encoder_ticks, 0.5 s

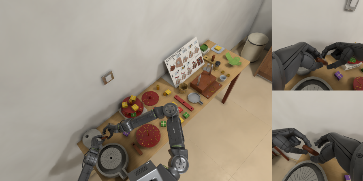R joints 105 44 -112 112 54 -26 113, 553 -22 1016, 1 75 -67, 100 -1 0, 35, tips 13 16 105, 20 63 105, 6 63 105, -8 34 55, -18 33 50. L joints 62 38 -57 115 47 -60 88, 549 10 1027, 9 -72 -69, -100 -6 -6, 8, tips 12 -26 105, 21 -47 106, 5 -47 105, -9 -36 47, -19 -35 43. Torso joints 681. Base. Camera -59 49 2257, 49 -31 -81, -65 -75 -11
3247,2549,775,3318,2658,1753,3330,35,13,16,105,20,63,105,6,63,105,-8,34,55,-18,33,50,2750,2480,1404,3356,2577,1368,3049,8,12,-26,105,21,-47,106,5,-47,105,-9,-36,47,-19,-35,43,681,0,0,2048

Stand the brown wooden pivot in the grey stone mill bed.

3351,2639,676,3361,2825,1788,3128,35,13,16,105,20,63,105,6,63,105,-8,34,55,-17,33,49,2788,2465,1339,3377,2551,1240,3035,0,15,-38,101,18,-38,102,5,-43,104,-9,-35,47,-19,-35,43,681,0,0,2048
